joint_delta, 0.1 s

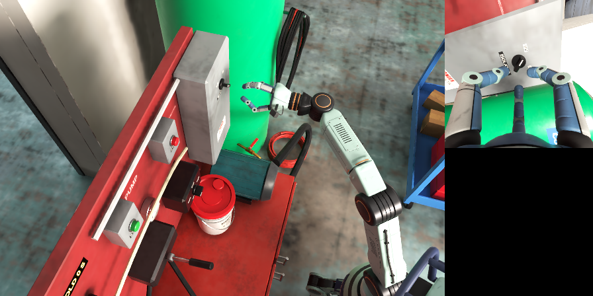R joints 51 15 64 95 50 -40, 586 -357 650, 100 1 1, 0 -71 71, 35, tips 0 -28 146, 21 12 145, -21 12 145. Torso joints 208. Camera 379 453 1604, 19 -50 -84, -95 -31 -3

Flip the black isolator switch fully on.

R499498504504498495509t500498501i505503501m495503501
